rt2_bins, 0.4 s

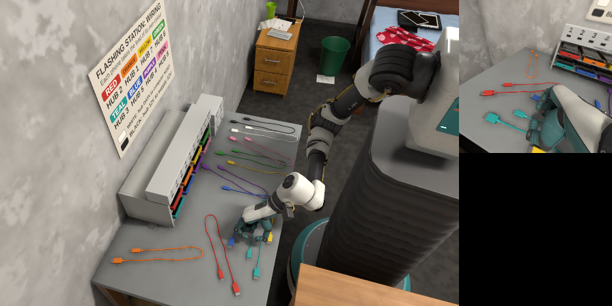R 354 -402 824, 43 9 -90, 20 -98 0, 11, tips 18 29 106, 17 65 108, 7 44 74, -10 41 66, -21 39 59. Base. Camera 800 -282 1768, -60 -26 -76, -40 92 0

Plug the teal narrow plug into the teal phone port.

0 141 130 106 128 130 128 226 128 128 128 128 128 128 128 128 128 128 128 128 128 128 128 128 128 128
